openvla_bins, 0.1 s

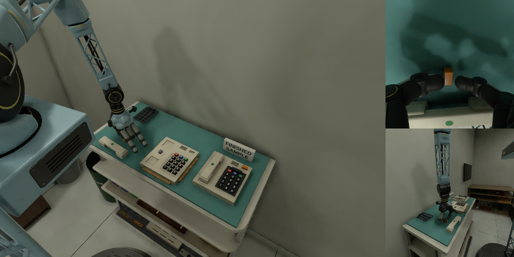R -350 52 1208, 1 76 65, 75 42 -51, 15, tips 0 -20 158, 30 123 159, 0 18 161, -30 125 157. Base. Camera 896, 3 -74 -68

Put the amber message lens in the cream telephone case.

128 129 128 128 128 128 25 128 128 128 128 128 128 128 128 128 128 128 128 128 128 128
